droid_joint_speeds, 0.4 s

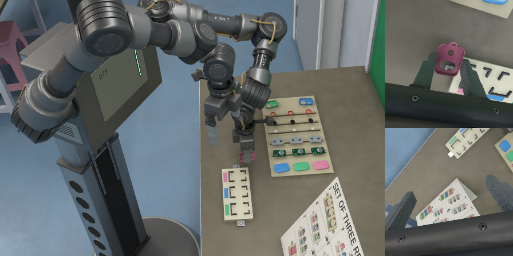R joints 143 -8 -131 102 -32 43 -157, 457 8 421, 0 0 -100, 0 100 0, 110. L joints 70 38 -106 115 -71 -26 18, 383 251 51, 0 0 -100, 54 -84 0, 38. Torso joints 843. Camera 986 -834 1349, -44 59 -68, 85 52 -11

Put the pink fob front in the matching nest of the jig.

[-0.01, -0.01, 0.00, 0.00, 0.00, 0.00, 0.00, 0.00, 0.09, -0.44, -0.18, -0.10, 0.04, 0.03, 0.31, 0.67, 0.003]
